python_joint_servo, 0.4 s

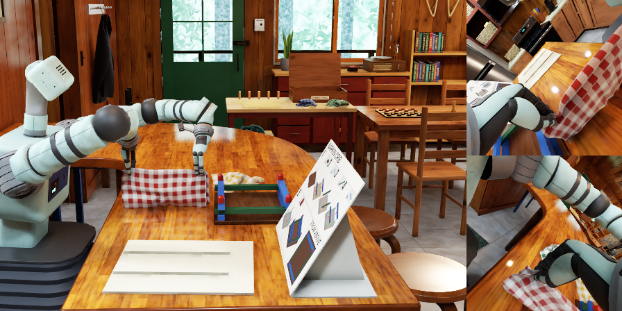R joints 121 41 -81 120 116 -48 29, 315 102 1121, 1 1 -100, 0 100 1, 0, tips 11 31 104, 18 39 104, 4 39 105. L joints 97 59 -71 88 148 -81 -19, 535 101 1119, 0 1 -100, -2 100 1, 0, tips 12 -29 105, 18 -41 105, 3 -40 106. Torso joints 264. Base. Camera 695 -1695 1626, -3 97 -24, 100 3 0
right.servo_j([2.107, 0.716, -1.417, 2.096, 2.032, -0.839, 0.515])
right.gripper.move(0.000)
right.move_thumb(0.011, 0.031, 0.104)
right.move_index(0.018, 0.039, 0.104)
right.move_middle(0.004, 0.039, 0.105)
left.servo_j([1.695, 1.034, -1.239, 1.530, 2.576, -1.405, -0.337])
left.gripper.move(0.000)
left.move_thumb(0.012, -0.029, 0.105)
left.move_index(0.018, -0.041, 0.105)
left.move_middle(0.003, -0.040, 0.106)
torso.move(0.264)
base.move(0.000, 0.000, 0.000)

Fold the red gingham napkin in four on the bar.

right.servo_j([2.046, 0.807, -1.440, 2.204, 1.955, -0.817, 0.519])
right.move_thumb(0.016, 0.060, 0.090)
right.move_index(0.015, 0.020, 0.094)
right.move_middle(0.005, 0.032, 0.100)
left.servo_j([1.681, 0.957, -1.251, 1.532, 2.489, -1.325, -0.315])
left.move_thumb(0.016, -0.061, 0.090)
left.move_index(0.015, -0.022, 0.095)
left.move_middle(0.004, -0.029, 0.100)
